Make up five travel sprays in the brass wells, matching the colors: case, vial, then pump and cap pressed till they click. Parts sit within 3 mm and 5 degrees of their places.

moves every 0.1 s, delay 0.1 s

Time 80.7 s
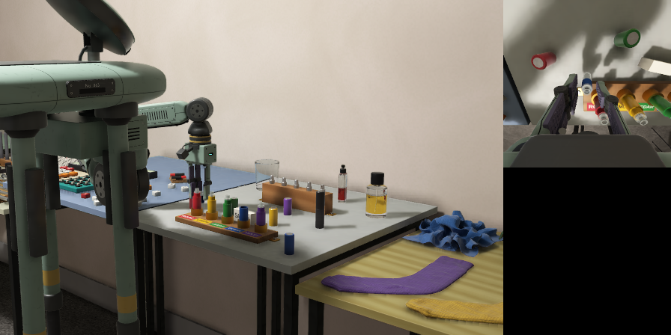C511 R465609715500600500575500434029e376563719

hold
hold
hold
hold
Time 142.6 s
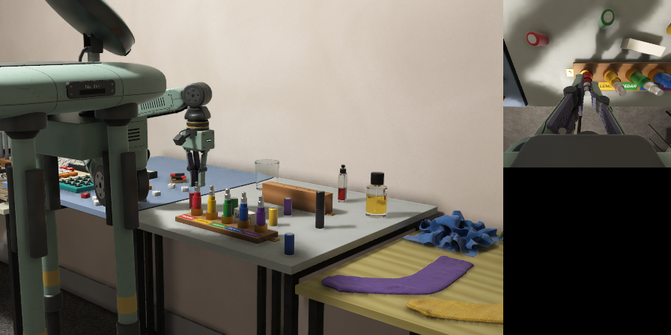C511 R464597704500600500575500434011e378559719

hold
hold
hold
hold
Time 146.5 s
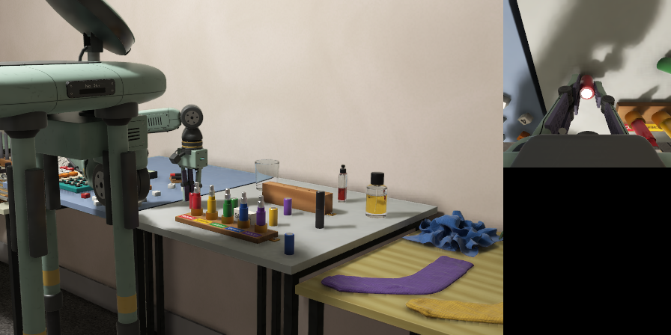C511 R457616735500600500575500434023e369566716

hold
R500495500
R500487499
R501477495
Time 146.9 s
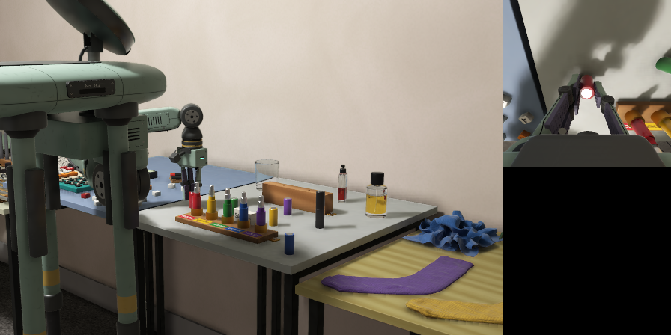C511 R457614735500600500575500434022e369566716

R502467488
R504462479
R505462471e506475494
R506464465e506474493
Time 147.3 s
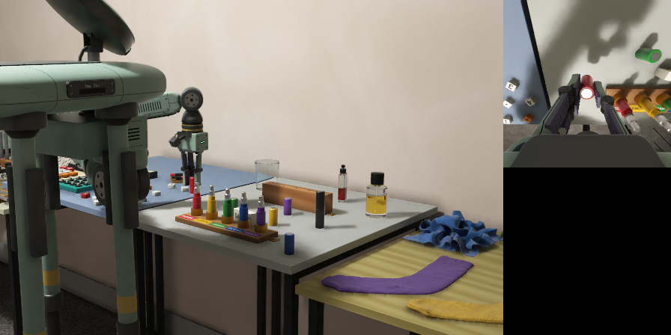C511 R458600729501600501575500434022e370559714

R507467462
R507470461
R507474461
R506482465
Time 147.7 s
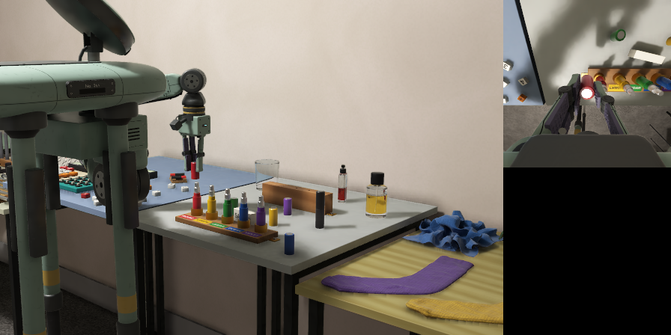C511 R461586713500600501575500434022e373549711

R505493473
R503503483
R502509493e500499499
R501508499
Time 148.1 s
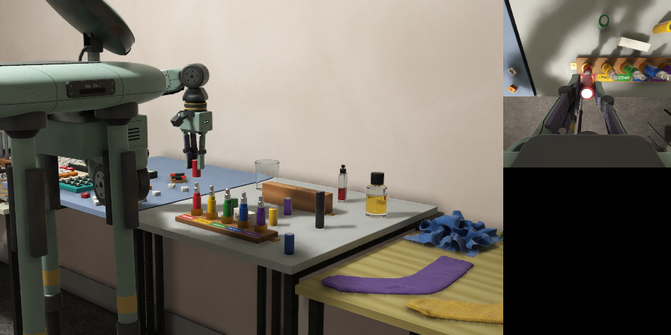C511 R463584703500600501575500434022e375544710

R500504500
hold
hold
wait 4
R500505500500500501500
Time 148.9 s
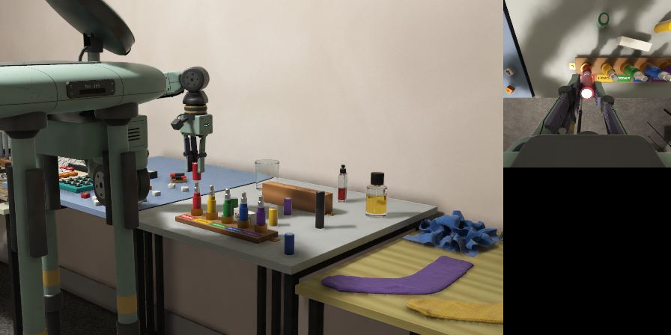C511 R463586703500600500575500434022e375545710

R500510500
R500515500
R500518500500500501500
R500517500
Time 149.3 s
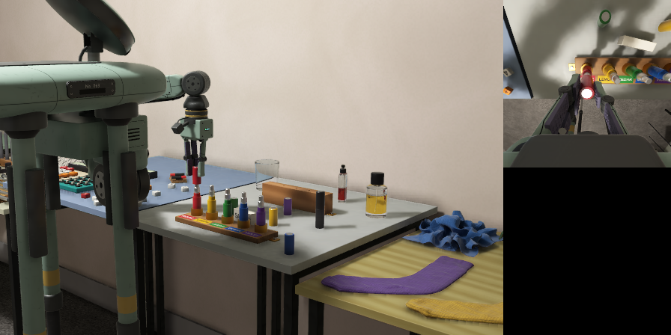C511 R463590703499600500575501434022e375546711

R500514500500500500500
R499512500500500499500
R499510500
R500507500500500499500
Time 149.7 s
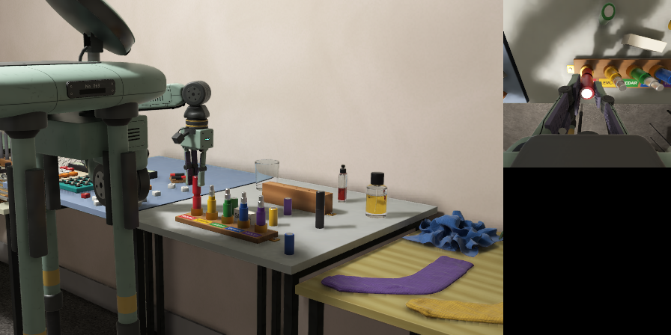C511 R463596703499600500575501434022e374548712

hold
hold
R500500500500500500510
hold
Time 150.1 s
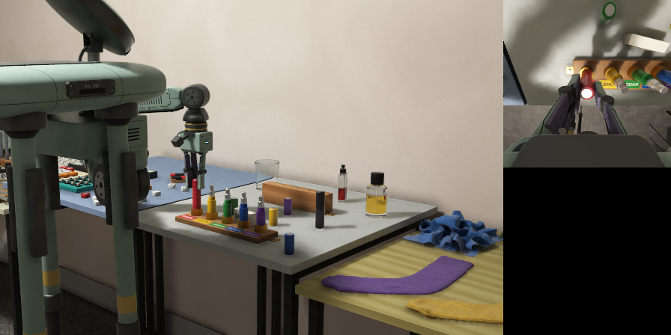C511 R463598703500600500575500434022e374550713

hold
hold
R500499500
R500493500e500495497
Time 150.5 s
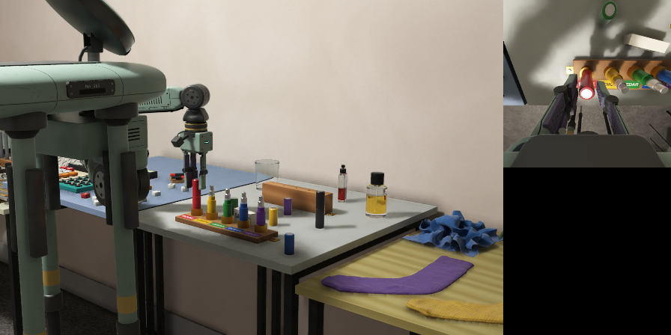C511 R463598703500600500575500434032e374550712

R500485500e500492496
R500482501e501493497
R500484501e501494498
R500491500
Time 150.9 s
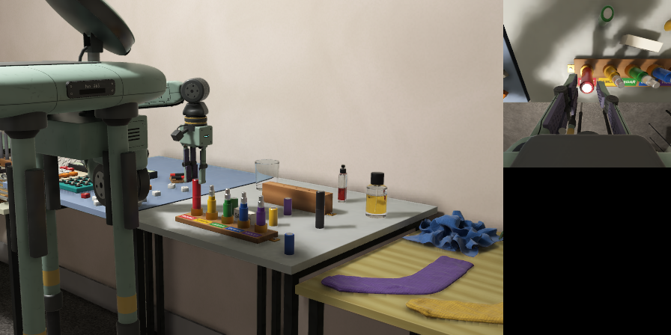C511 R463593703500600500575500434033e374547711

hold
R500500500
hold
R500500500500500500476
hold
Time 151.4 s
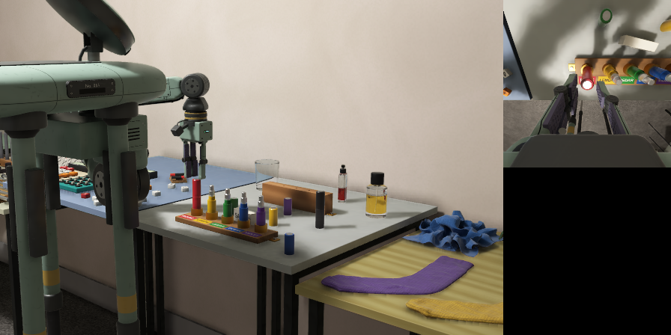C511 R463590703500600500575500434033e374546711

hold
hold
hold
hold
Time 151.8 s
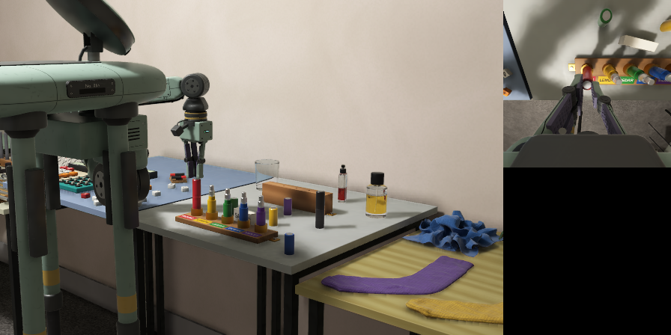C511 R463590703500600500575500434010e374546711

R500501500
R500504500
R500508500
R500512500
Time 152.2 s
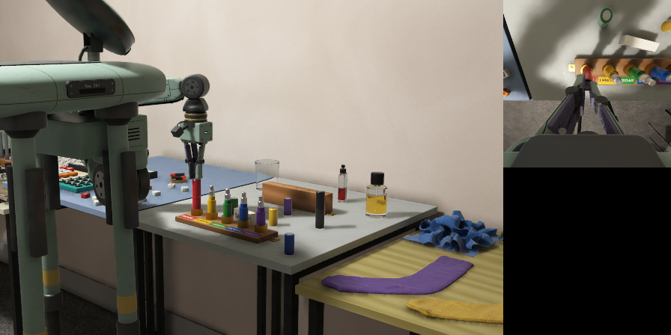C511 R463592703500600500575500434007e374546711

R500516500
R500517501
hold
hold
R500506500
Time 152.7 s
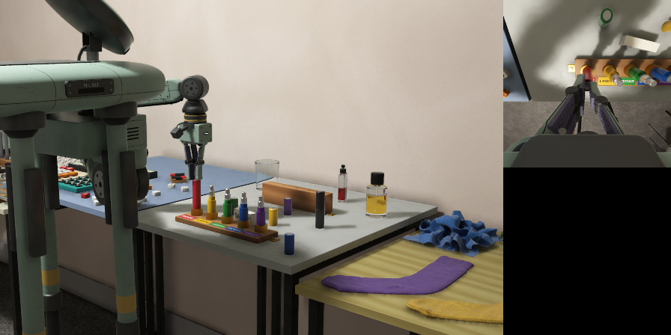C511 R463592703501600501575500434007e374547712

R500497500
R500495500
hold
hold
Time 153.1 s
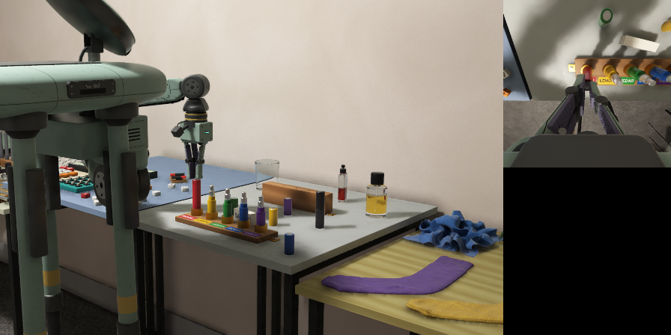C511 R463591703500600500575500434007e374547711

hold
R504493503500500500534e504494499
R511488507e510490501
R523495514e522494510
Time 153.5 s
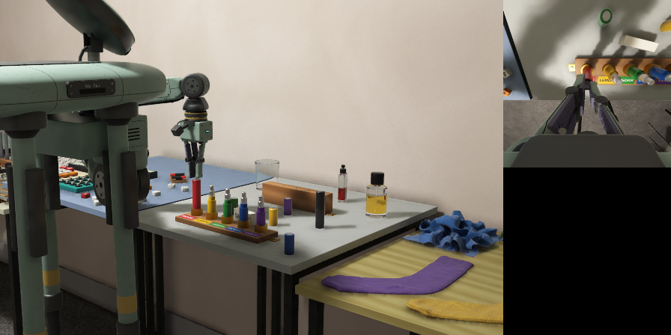C511 R463590703500600500575500434007e375546711

R535508520e535510525
R542519524e541516529
R543526525e539513524
R536529521e531509516
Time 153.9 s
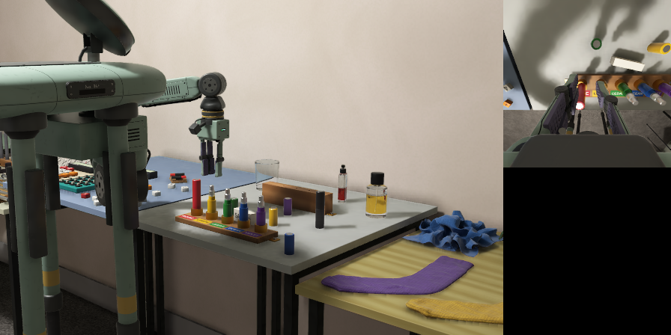C511 R477592711499600500575500434035e389548720

R529531517
R517527510
R506520504
R500510500
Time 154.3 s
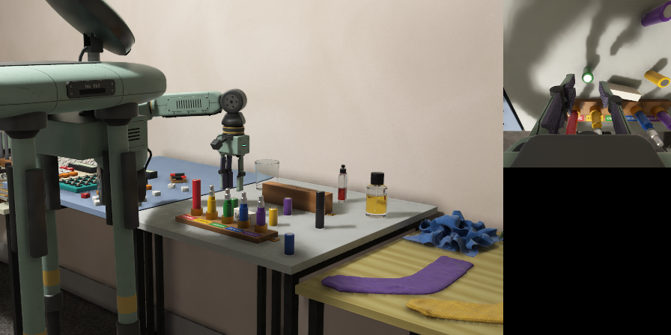C511 R489604718499600500575500434041e400552725

hold
hold
hold
hold
R500510500
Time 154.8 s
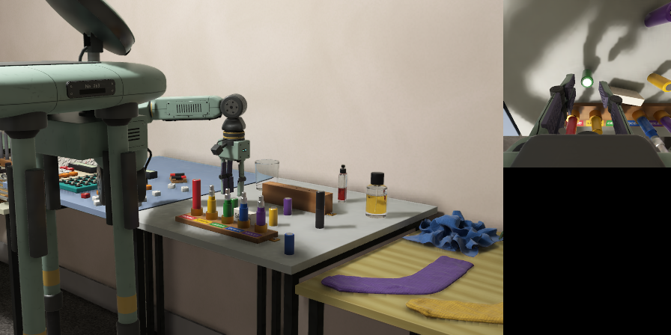C511 R489606718500600500575500434041e399553726

R500520500
R501523501
R500519500
R500512499
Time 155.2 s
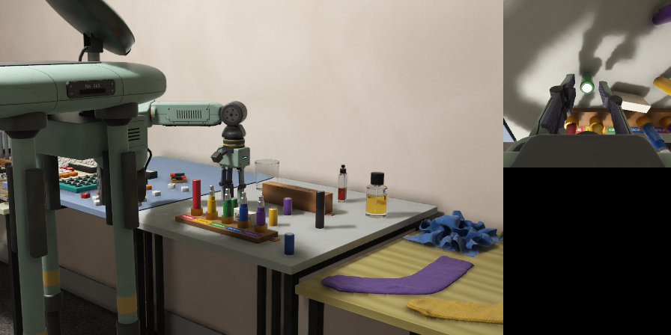C511 R489613718500600500575500434041e399556727

R500504500
hold
hold
hold
R500500500500500500460
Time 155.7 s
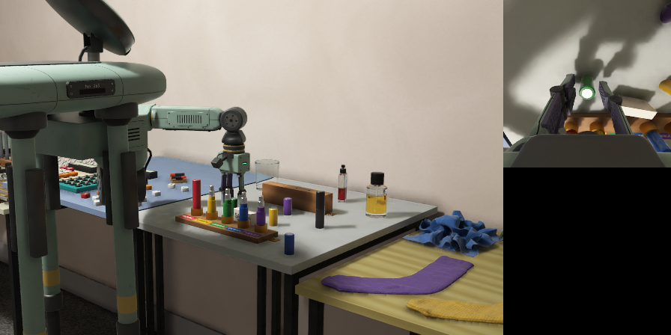C511 R489616718500600500575500434041e399558727

hold
hold
hold
hold
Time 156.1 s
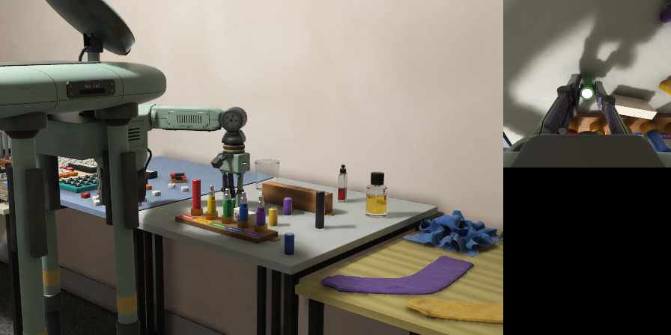C511 R489616718500600500575500434023e399558727

hold
hold
hold
R500495500
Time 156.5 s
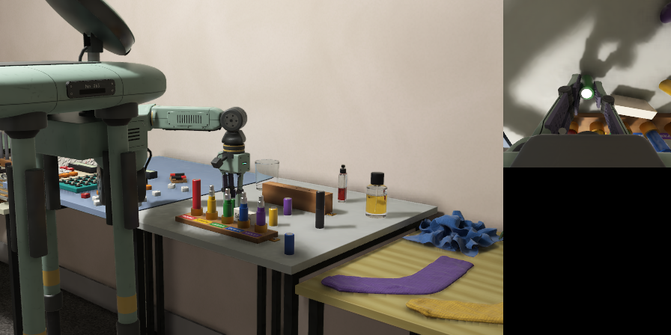C511 R489616718500600500575500434023e399558727

R500487499
R499477493
R499469483
R498465474
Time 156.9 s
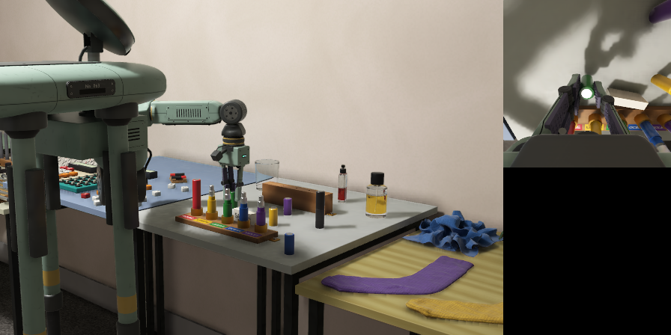C511 R489609716500600500575500434023e399555726

R497464467
R496465462e508491498
R496467460e511493499
R497471460
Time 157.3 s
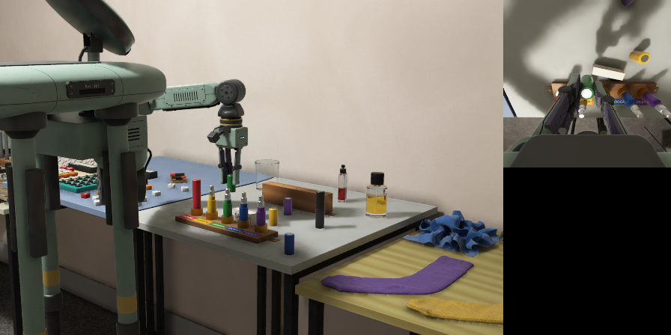C511 R487593701500600501575500434023e401548724

R497473460
R497480463e515495501
R497492472e515505506
R499503483
